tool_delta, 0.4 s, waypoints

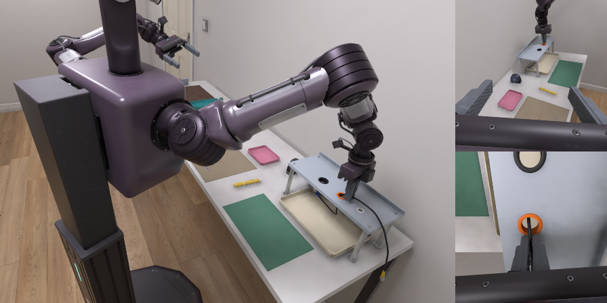R 427 550 641, 5 99 -9, 84 0 55, 4. L -141 293 1114, 80 33 -49, -57 22 -79, 110. Base. Camera 719, 4 54 84, 100 -8 0

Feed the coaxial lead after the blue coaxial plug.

R500500500500501500496 L500500500500500500500 B500500500
